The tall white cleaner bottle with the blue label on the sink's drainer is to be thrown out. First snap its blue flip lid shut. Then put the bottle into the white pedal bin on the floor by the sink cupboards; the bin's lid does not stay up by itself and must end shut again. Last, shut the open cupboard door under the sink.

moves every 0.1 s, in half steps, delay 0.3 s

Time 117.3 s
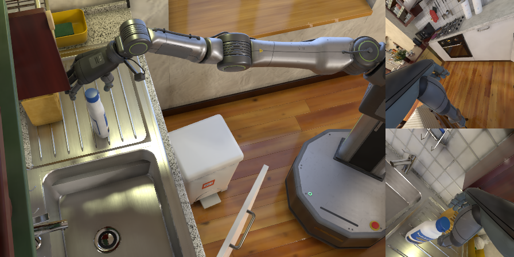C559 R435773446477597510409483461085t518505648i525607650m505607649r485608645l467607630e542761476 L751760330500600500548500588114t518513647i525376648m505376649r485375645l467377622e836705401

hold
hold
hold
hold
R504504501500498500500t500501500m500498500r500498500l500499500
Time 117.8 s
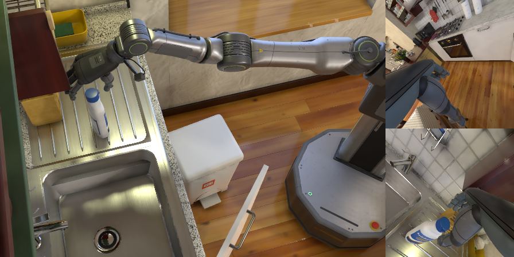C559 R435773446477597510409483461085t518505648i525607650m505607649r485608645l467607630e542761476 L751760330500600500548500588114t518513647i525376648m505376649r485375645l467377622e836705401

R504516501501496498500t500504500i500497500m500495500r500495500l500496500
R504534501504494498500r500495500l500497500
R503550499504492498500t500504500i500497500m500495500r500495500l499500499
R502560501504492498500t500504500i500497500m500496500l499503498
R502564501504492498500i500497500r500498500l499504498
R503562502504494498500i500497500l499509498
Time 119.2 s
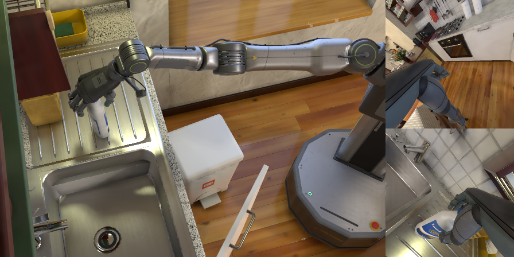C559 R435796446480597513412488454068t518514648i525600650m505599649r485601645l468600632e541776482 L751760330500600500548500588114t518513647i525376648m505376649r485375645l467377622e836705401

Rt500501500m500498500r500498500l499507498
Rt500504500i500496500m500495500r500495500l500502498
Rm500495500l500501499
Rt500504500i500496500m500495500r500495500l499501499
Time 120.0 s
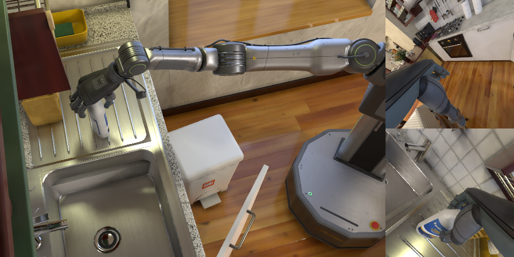C559 R435797446480597513412488454060t518516648i525596650m505594649r485595645l468598632e541777482 L751760330500600500548500588114t518513647i525376648m505376649r485375645l467377622e836705401

Rt500504500i500494500m500495500r500495500
Rt500499500i500494500m500495500r500495500
Rt500499500i500493500m500495500r500495500
Ri500493500m500495500r500495500
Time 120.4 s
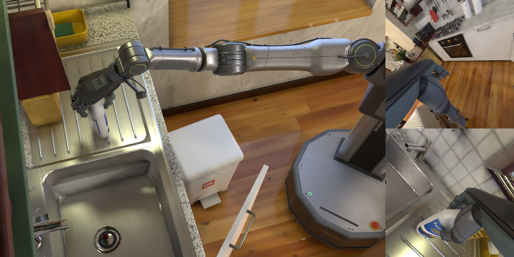C559 R435797446480597513412488454051t518520648i525590650m505588649r485590645l468603631e541777482 L751760330500600500548500588114t518513647i525376648m505376649r485375645l467377622e836705401

Ri500493500m500494500r500495500
Ri500493500m500500499r500495500
Rt500508499i500496499m500499499r500493500
Rt501520496i500492497m500497498
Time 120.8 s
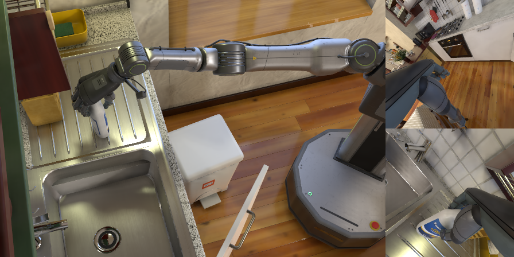C559 R435797446480597513412488454044t518520648i525581650m505582650r485583645l467605630e541777482 L751760330500600500548500588114t518513647i525376648m505376649r485375645l467377622e836705401

Rt502531493i500487495m500493498r500497499l500501500
Rt502531492i500485495m500492497r500495498
Rt502530493i499483495m500491498
Rr500495499
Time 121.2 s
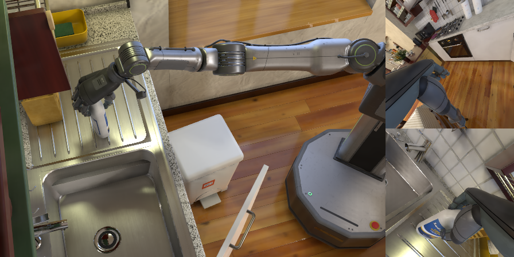C559 R435797446480597513412488454041t518521648i525579649m505581649r485578645l467605630e541777482 L751760330500600500548500588114t518513647i525376648m505376649r485375645l467377622e836705401

R504492501t501530493
R506482502l500499500
R508472503
R513454506
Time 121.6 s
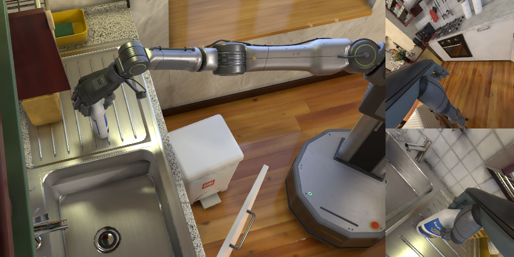C559 R435797446480597513412488454039t519522648i524579649m505580649r485578645l467606630e541777482 L751760330500600500548500588114t518513647i525376648m505376649r485375645l467377622e836705401

R518440509
R521440509t499530492m501491497r501495498l500499500
R519446508
R513464506
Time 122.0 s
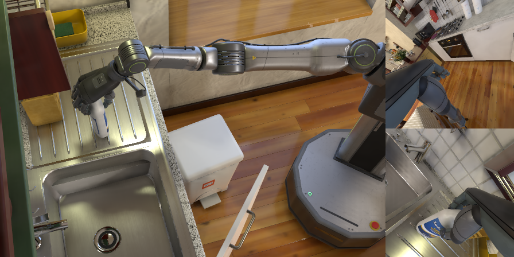C559 R435795446481597513412488454039t520523648i524579649m505580649r485577645l467605630e541776482 L750760330500600500548500588114t518513647i525376648m505376649r485375645l467377622e836705401

hold
hold
R506490502
hold
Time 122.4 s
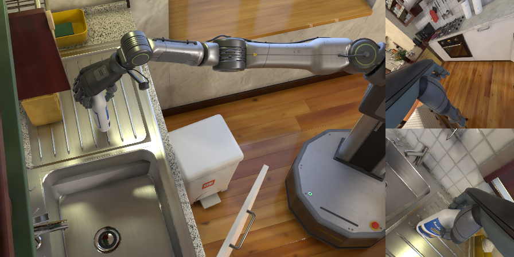C559 R437788447480597513412488454039t519522648i524579649m505580649r485577645l467604630e541774483 L751760330500600500548500588114t518513647i525376648m505376649r485375645l467377622e836706400

hold
hold
Rt498530492r500496499l500499500
R509492501
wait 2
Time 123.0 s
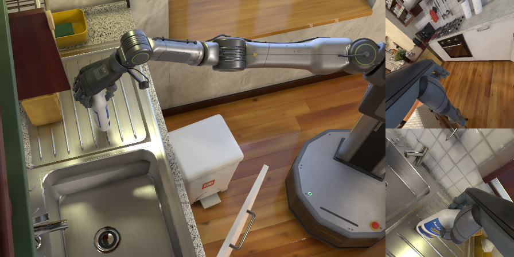C559 R437787447480597513412488454039t519522648i524579649m505580649r485577645l467604630e541773483 L751760330500600500548500588114t518513647i525376648m505376649r485375645l467377622e836705400

hold
hold
R511490495
R518486491
R532480481501498503500
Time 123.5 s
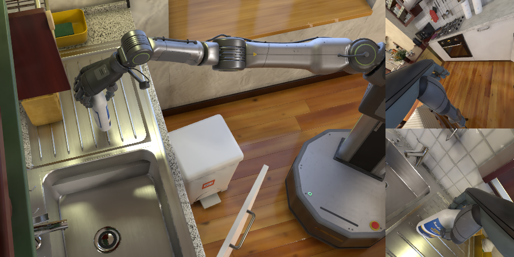C559 R438787447480597513412488454039t519522648i524579649m505580649r485577645l467603630e541774484 L751760330500600500548500588114t518513647i525376648m505376649r485375645l467377622e836706400

R545476472t497530492r501495498l500499500
R567472461499496504500
R588470448499494504500
R609470438498492506500
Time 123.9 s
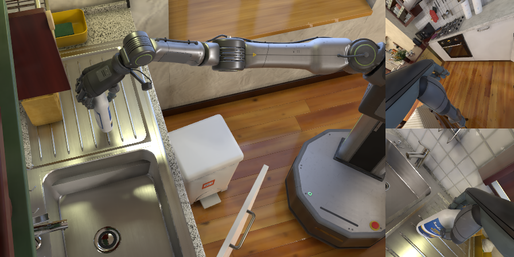C559 R440786445480597513412488454039t519522648i524579649m505580649r485577645l467603630e541775485 L750760330500600500548500588114t518513647i525376648m505376649r485375645l467377622e836706400

R623470435498492506500
R631472436497492508500
R636474440497490508500
R640480445497490508500
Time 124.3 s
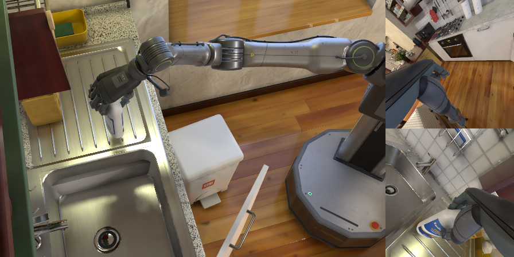C559 R453783437476596512414484451039t518522648i524579649m505580649r485578645l467602630e540780490 L751760330500600500548500588114t518513647i525376648m505376649r485375645l467377622e836705400

R644484450496490507500
R645490455496490507500
R646494461496488507500
R649500467496488507500
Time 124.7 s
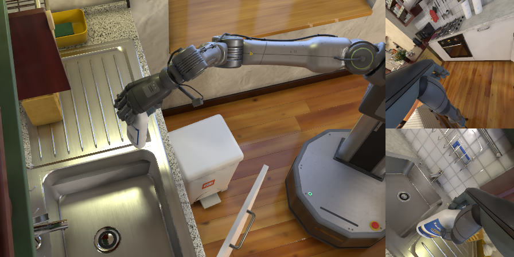C559 R470780428471595510417480448039t518522648i524579649m505580649r485578645l467602630e541785496 L751760330500600500548500588114t518513647i525376648m505376649r485375645l467377622e836705401

R649504472494488506500
R649512479494490506500
R647518485493490507500
R645530491491490506500
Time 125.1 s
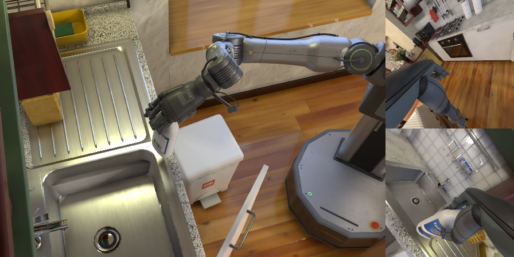C559 R493780421465594505422474443039t518522648i524578649m505580649r485578645l467602630e541787501 L751760330500600500548500588114t518513647i525376648m505376649r485375645l467377622e836705401

R642540496489490505500
R634556501489490502500
R625570504487492501500
R608590504486498496500t499531492i500485495m500491496l500499500
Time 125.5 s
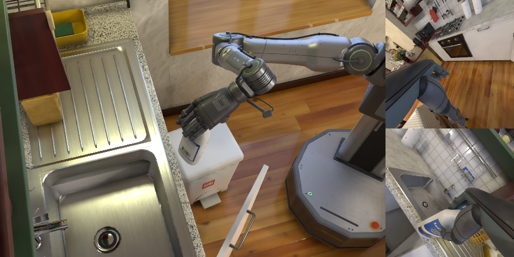C559 R515784417461592500426468440039t517522648i524578649m505580649r485578645l467602630e542789503 L751760330500600500548500588114t518513647i525376648m505376649r485375645l467377622e836705401

R589606504484502492500
R560620504484510484500
R534630503483518479500
R507634504485524476500
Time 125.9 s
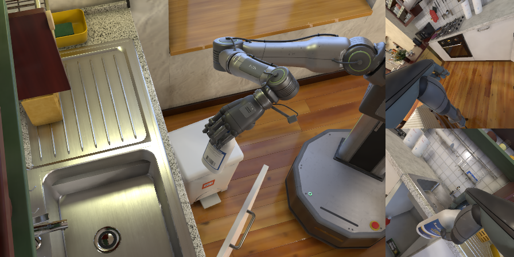C559 R537797416460591491429463440039t517522648i525578649m505580649r485578645l467601630e543797504 L751760330500600500548500588114t518513647i525376648m505376649r485375645l467377622e836705401

R484634506487530477500
R467632509489534476500
R458624513491536477500
R468588512494528484500
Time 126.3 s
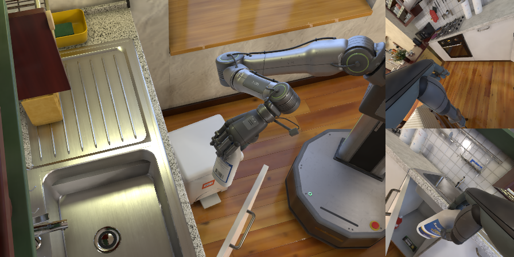C559 R542818416469594485420466450039t517522648i525578649m505580648r485577645l467600630e549818504 L751760330500600500548500588114t518513647i525376648m505376649r485375645l467377622e836705401

R480546508t501531492i499486496r501496499l500499500
hold
hold
hold
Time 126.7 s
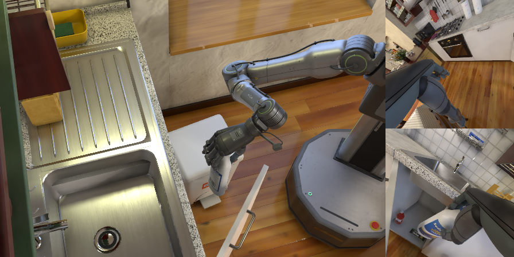C559 R536837418478596486409474466039t517522648i525578649m505580648r485577644l467600630e557835507 L751760330500600500548500588114t518513647i525376648m505376649r485375645l467377622e836705401

hold
hold
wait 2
R500492500
hold
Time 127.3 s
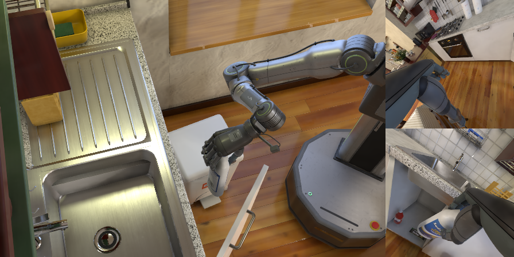C559 R536838418478596486409474468039t517522648i524578649m505580648r486578645l467599630e558836507 L751760330500600500548500588114t518513647i525376648m505376649r485375645l467377622e836705401

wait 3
R483534508498512496500
R464574514495524489500
R450610522494532484500
R445622526494534484500
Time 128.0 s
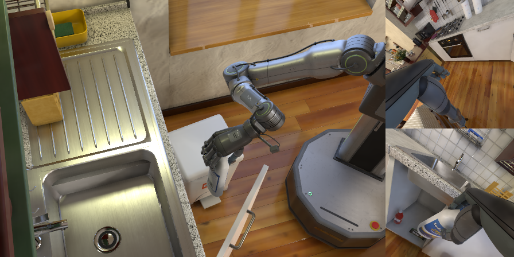C559 R535838418478596486409474468039t517522648i524578649m505580648r486578645l467599630e558836507 L751760330500600500548500588114t518513647i525376648m505376649r485375645l467377622e836705401

R446626527493534486500
R450628529493532488500
R457630529492530490500
R464632529492528490500
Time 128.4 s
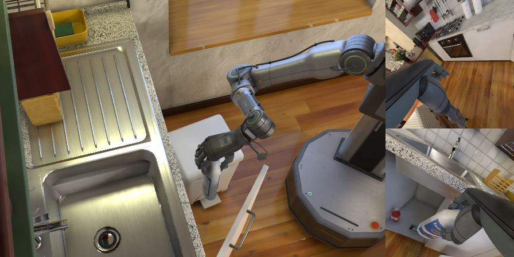C559 R529853420483598487404480482039t518522648i524578649m505580648r486578645l467599630e564844510 L751760330500600500548500588114t518513647i525376648m505376649r485375645l467377622e836705401

R475634527491526492500
R485636526491522492500
R496638524490518493500
R504638522489516495500
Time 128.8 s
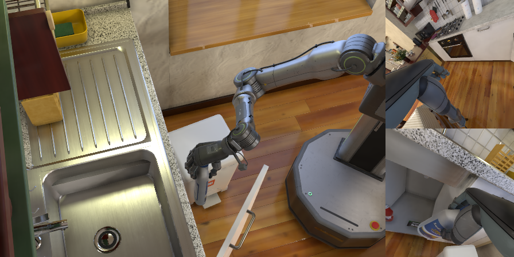C559 R521874424487598485401487499039t518522648i524578649m505580648r486578645l467599630e572853513 L751760330500600500548500588114t518513647i525376648m505376649r485375645l467377622e836705401

R514638522488514497500
R523638520489512498500
R528636519489512498500
R534636518488512499500
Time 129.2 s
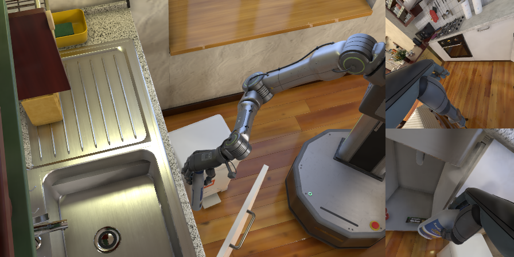C559 R519897428490598482401492510039t517522648i524578649m505580648r486578645l467599630e582862514 L751760330500600500548500588114t518513647i525376648m505376649r485375645l467377622e836705401

R537636517488512499500t502531492m500491497l500499500
R540636519487512501500
R541634518487512501500
R543634519487512501500
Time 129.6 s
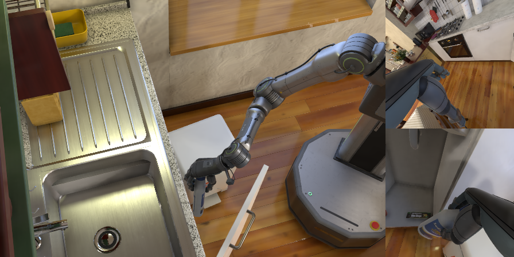C559 R522916430490597478402494516039t517522648i524578649m505580648r486578645l467599630e595871515 L751760330500600500548500588114t518513647i525376648m505376649r485375645l467377622e836705401

R545632518489512502500
R545632518489512502500
R547632519489512502500
R547632519489512502500
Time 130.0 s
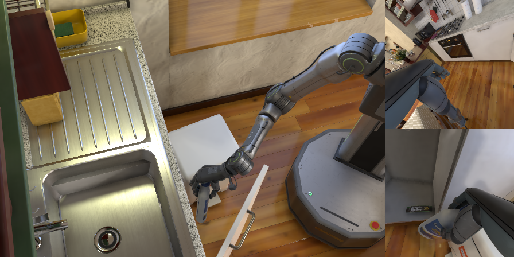C559 R528942433488595472403495524039t518522648i524579649m504580648r486577645l467598630e608878513 L751760330500600500548500588114t518513647i525376648m505376649r485375645l467377622e836705401

R546630521490512501500
R543622522490512501500
R539606521491510499500
R533586519492508497500
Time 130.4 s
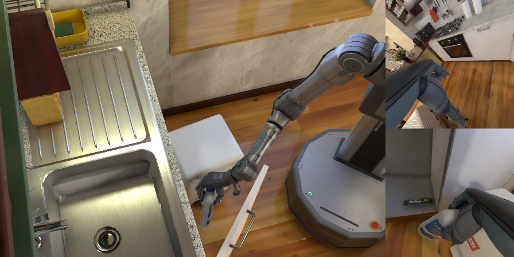C559 R535964436485594468405495531039t518522648i524579649m504580648r486577645l467598630e617882508 L751760330500600500548500588114t518513647i525376648m505376649r485375645l467377622e836705401

R526562515
R518538512497504498500
R511520509
R507506504
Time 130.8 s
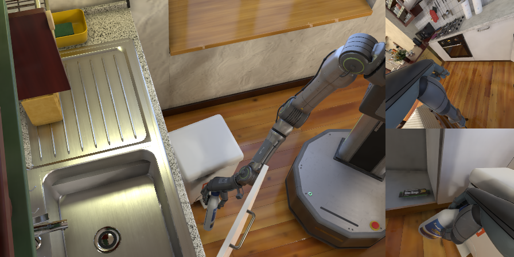C559 R541981438483592465407497536039t518522648i524579649m504580648r486577645l467598630e621884500 L751760330500600500548500588114t518513647i525376648m505376649r485375645l467377622e836705401

hold
hold
hold
hold
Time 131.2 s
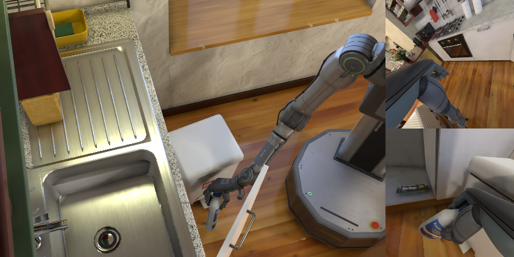C559 R543988440484592463407499538039t518522648i524579649m504580648r486577645l467598630e621884497 L751760330500600500548500588114t518513647i525376648m505376649r485375645l467377622e836705401

hold
R499496502
R497496501
hold
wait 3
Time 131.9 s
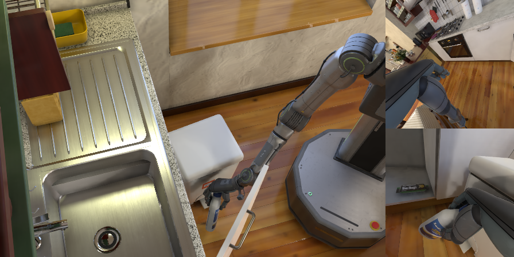C559 R544988440484592464407499538039t518522648i524579649m504580648r486577645l467598630e621884497 L751760330500600500548500588114t518513647i525376648m505376649r485375645l467377622e836705401

R499494504497500501500
R501492510494498501500
R499490519492498502500
R499486526489496505500
R498480532488494507500
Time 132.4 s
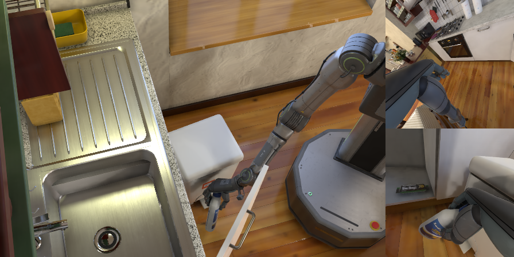C559 R543988440484592463407499538039t518522648i524579649m504580648r486577645l467598630e621884497 L751760330500600500548500588114t518513647i525376648m505376649r485375645l467377622e836705401

R501470534489490509500
R501460527493488510500
R503452517498488511500
R504448508502486511500
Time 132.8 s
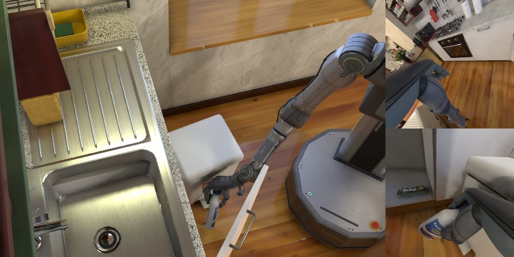C559 R543987443483590459407498536039t518522648i524579649m504580648r486577645l467598630e622884502 L751760330500600500548500588114t518513647i525376648m505376649r485375645l467377622e836705401

R504444505503486509500
R507440504500480507500
R504430505498476506500
R503424509498476503500
